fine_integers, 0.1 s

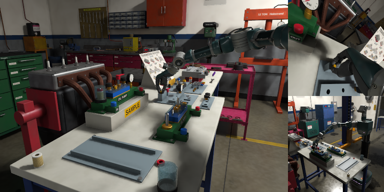R 682 -485 67, 4 -1 -100, 94 -33 4, 6, tips 15 35 125, 24 56 126, 6 57 126, -10 40 66, -21 39 60. Base. Camera 268 651 392, 41 -87 -28, -91 -42 -1
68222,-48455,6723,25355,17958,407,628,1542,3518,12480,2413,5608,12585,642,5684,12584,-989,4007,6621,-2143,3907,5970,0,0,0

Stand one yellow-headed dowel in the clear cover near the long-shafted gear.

68203,-48453,6694,25359,17959,401,0,1539,3962,12327,2366,5457,12490,642,5512,12481,-993,4010,6526,-2135,3908,5916,-2,4,1
